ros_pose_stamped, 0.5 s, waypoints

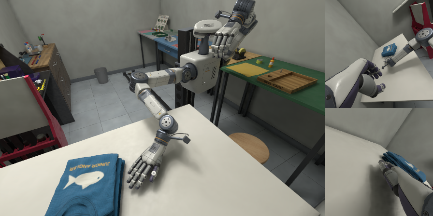R 460 -755 769, 19 -30 -93, 21 -92 34, 30, tips 55 104 74, 27 143 97, 5 153 102, -18 145 98, -40 123 85. L 370 -306 1143, 5 -25 -97, -13 96 -25, 22, tips 15 -28 124, 21 -66 125, 4 -65 125, -13 -67 121, -28 -68 109. Base. Camera 777 -917 1362, -66 48 -58, 61 79 -5
right_pose: {position: {x: 0.4602, y: -0.7553, z: 0.7692}, orientation: {x: 0.976, y: 0.118, z: 0.079, w: 0.163}}
right_gripper: {position: 0.0296}
right_thumb: {thumb_x: 0.0553, thumb_y: 0.1037, thumb_z: 0.0744}
right_index: {index_x: 0.0270, index_y: 0.1434, index_z: 0.0970}
right_middle: {middle_x: 0.0045, middle_y: 0.1532, middle_z: 0.1021}
right_ring: {ring_x: -0.0175, ring_y: 0.1451, ring_z: 0.0976}
right_little: {little_x: -0.0400, little_y: 0.1226, little_z: 0.0851}
left_pose: {position: {x: 0.3700, y: -0.3061, z: 1.1429}, orientation: {x: -0.067, y: 0.990, z: -0.126, w: 0.016}}
left_gripper: {position: 0.0224}
left_thumb: {thumb_x: 0.0151, thumb_y: -0.0281, thumb_z: 0.1243}
left_index: {index_x: 0.0212, index_y: -0.0655, index_z: 0.1252}
left_middle: {middle_x: 0.0044, middle_y: -0.0655, middle_z: 0.1250}
left_ring: {ring_x: -0.0127, ring_y: -0.0665, ring_z: 0.1213}
left_little: {little_x: -0.0276, little_y: -0.0680, little_z: 0.1094}
base: {forward: 0.0000, left: 0.0000, turn_left: 0.000}

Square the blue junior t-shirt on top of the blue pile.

right_pose: {position: {x: 0.4569, y: -0.7644, z: 0.7622}, orientation: {x: 0.975, y: 0.126, z: 0.084, w: 0.162}}
right_gripper: {position: 0.0293}
right_thumb: {thumb_x: 0.0554, thumb_y: 0.1041, thumb_z: 0.0738}
right_index: {index_x: 0.0271, index_y: 0.1435, index_z: 0.0969}
right_middle: {middle_x: 0.0046, middle_y: 0.1532, middle_z: 0.1024}
right_ring: {ring_x: -0.0173, ring_y: 0.1446, ring_z: 0.0974}
right_little: {little_x: -0.0399, little_y: 0.1223, little_z: 0.0857}
left_pose: {position: {x: 0.3700, y: -0.3063, z: 1.1427}, orientation: {x: -0.067, y: 0.990, z: -0.126, w: 0.016}}
left_gripper: {position: 0.0229}
left_thumb: {thumb_x: 0.0152, thumb_y: -0.0275, thumb_z: 0.1245}
left_index: {index_x: 0.0212, index_y: -0.0661, index_z: 0.1256}
left_ring: {ring_x: -0.0126, ring_y: -0.0666, ring_z: 0.1213}
left_little: {little_x: -0.0275, little_y: -0.0675, little_z: 0.1094}
